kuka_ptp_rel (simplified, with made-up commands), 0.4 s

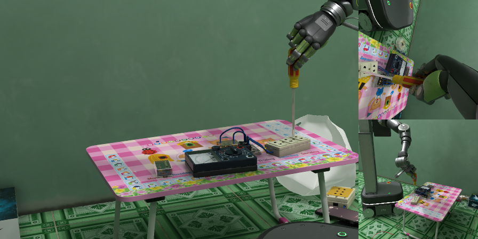R joints 63 43 -41 57 -73 106 -40, 260 -471 519, 67 4 -74, -7 100 -1, 19, tips 17 35 112, 27 69 114, 7 70 114, -12 47 55, -26 42 54. Torso joints 567. Camera -175 918 766, 47 -85 -26, -88 -47 -5

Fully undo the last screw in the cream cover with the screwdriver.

PTP_REL {A1 12.70, A2 -2.76, A3 1.11, A4 24.26, A5 9.77, A6 -7.99, A7 2.48}
GRIP(3.8)
